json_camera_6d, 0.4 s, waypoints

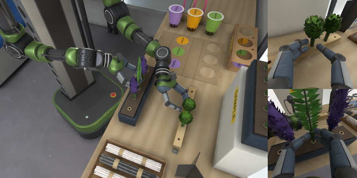R 16 -30 821, 76 65 -6, -59 65 -47, 7, tips 0 -13 144, 12 11 146, -12 11 146. L 201 69 805, 57 80 -19, -80 49 -34, 21, tips 0 19 145, 12 -18 147, -12 -18 146. Base. Camera 1524, -3 -60 -80
{"right": {"position": [0.016, -0.030, 0.821], "rotation": [0.270, -0.394, -0.878, -0.589, 0.654, -0.475], "gripper": 0.007, "thumb": [0.000, -0.013, 0.144], "index": [0.012, 0.011, 0.146], "middle": [-0.012, 0.011, 0.146]}, "left": {"position": [0.201, 0.069, 0.805], "rotation": [0.183, -0.346, -0.920, -0.803, 0.488, -0.343], "gripper": 0.021, "thumb": [0.000, 0.019, 0.145], "index": [0.012, -0.018, 0.147], "middle": [-0.012, -0.018, 0.146]}, "base": [0.000, 0.000, 0.000]}

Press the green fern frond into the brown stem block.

{"right": {"position": [0.016, -0.026, 0.825], "rotation": [0.290, -0.417, -0.862, -0.510, 0.694, -0.508], "gripper": 0.000, "thumb": [0.000, 0.013, 0.130], "index": [0.012, -0.011, 0.135], "middle": [-0.012, -0.010, 0.135]}, "left": {"position": [0.201, 0.069, 0.805], "rotation": [0.183, -0.346, -0.920, -0.803, 0.488, -0.343], "gripper": 0.020, "thumb": [0.000, 0.019, 0.145], "index": [0.012, -0.018, 0.147], "middle": [-0.012, -0.018, 0.146]}, "base": [0.000, 0.000, 0.000]}
